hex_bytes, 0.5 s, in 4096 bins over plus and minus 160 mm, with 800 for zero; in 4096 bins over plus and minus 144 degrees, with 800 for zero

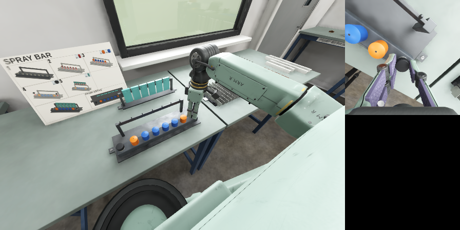R 97 391 369, 0 100 0, 42 0 91, 25. Base. Camera 452, 0 74 67, 100 0 0

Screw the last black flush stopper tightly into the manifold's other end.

7FC8038027FF80079BB1C800800800
